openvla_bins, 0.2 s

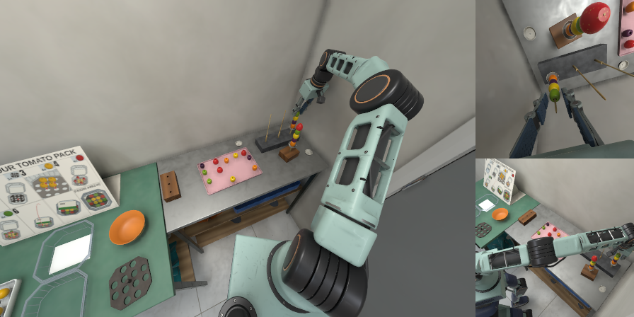R 321 -249 840, -9 40 91, -93 30 -23, 35. Camera 716, 0 -61 -79

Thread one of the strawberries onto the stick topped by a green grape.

128 120 117 128 128 128 65
